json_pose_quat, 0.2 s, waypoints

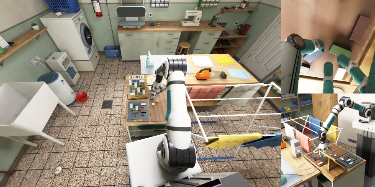R 654 -160 64, -1 1 -100, 79 61 0, 34, tips 0 -25 146, 112 -36 130, 14 20 147, -15 21 147, -113 -36 129. Base. Camera 18 168 885, 61 -15 -78, -24 -97 0
{"arm": {"position": [0.654, -0.160, 0.064], "rotation": [0.004, -0.442, -0.897, -0.002], "gripper": 0.034, "thumb": [0.000, -0.025, 0.146], "index": [0.112, -0.036, 0.130], "middle": [0.014, 0.020, 0.147], "ring": [-0.015, 0.021, 0.147], "little": [-0.113, -0.036, 0.129]}, "base": [0.000, 0.000, 0.000]}

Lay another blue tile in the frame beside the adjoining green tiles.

{"arm": {"position": [0.680, -0.188, 0.054], "rotation": [-0.001, -0.398, -0.917, 0.002], "gripper": 0.035, "index": [0.113, -0.037, 0.129], "middle": [0.014, 0.020, 0.146], "ring": [-0.014, 0.021, 0.147]}}
